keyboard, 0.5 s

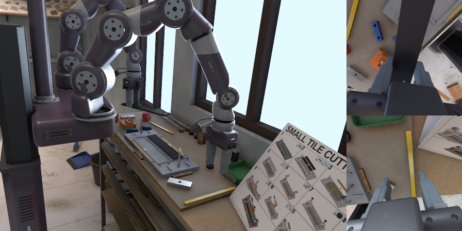R 162 385 723, -1 100 1, 55 1 -84, 53. L -171 327 1176, -1 100 1, -51 1 -86, 41. Base. Camera 497, 2 30 95, 100 -6 0

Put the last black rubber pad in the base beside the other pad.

R> d8 f21 s12 e3 L> d47 f33 s90 e19 x10
